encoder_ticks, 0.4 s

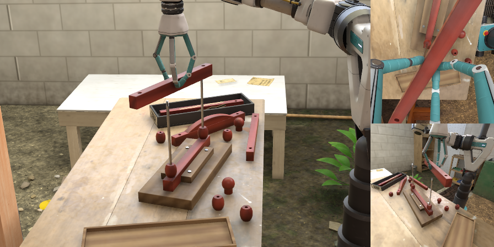R joints 106 37 -82 110 105 -101 -69, 545 -106 1078, 1 0 -100, -80 60 0, 17, tips 0 -22 198, 4 10 195, -3 10 195. Torso joints 325. Base. Camera 494 1457 1612, 2 -92 -39, -100 0 -4
3259,2474,1114,3295,3242,897,1265,17,0,-22,198,4,10,195,-3,10,195,325,0,0,2048

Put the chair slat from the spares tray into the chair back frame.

3265,2635,1128,3368,3260,864,1036,42,0,20,181,-27,-17,173,27,-16,174,322,0,0,2048
